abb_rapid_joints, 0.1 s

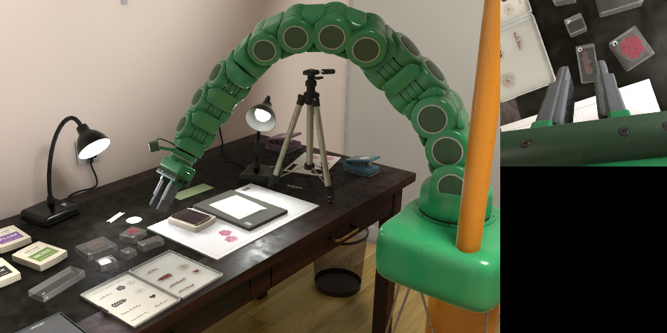R joints -14 15 -12 23 75 14 75, 653 433 111, 10 57 -82, 99 -17 0, 26. Camera -474 1303 731, 64 -69 -35, -74 -67 -2
MoveAbsJ [-14.0,14.8,-11.8,22.5,75.1,14.2,75.2], vmax, fine, tool0;
g_MoveTo 26.3;

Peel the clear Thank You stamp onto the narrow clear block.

MoveAbsJ [-12.4,13.8,-12.6,22.5,73.6,15.3,77.8], vmax, fine, tool0;
